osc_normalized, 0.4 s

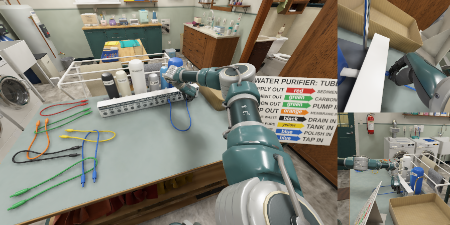R 566 -523 899, 13 -8 -99, -55 -84 0, 1, tips 15 36 125, 23 53 126, 7 52 127, -10 43 56, -22 42 51. Base. Head -36 43. Camera 121 -54 1379, 59 -43 -68, -59 -81 0

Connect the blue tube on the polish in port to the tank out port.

[-0.008, -0.007, 0.005, 0.000, 0.000, 0.000, 1.00, -0.005, -0.034, 0.026, 0.005, 0.017, 0.010, 0.002, 0.017, 0.012, 0.000, 0.000, 0.000, 0.000, 0.000, 0.000, 0.000, 0.000, -0.001, 0.000, 0.000]
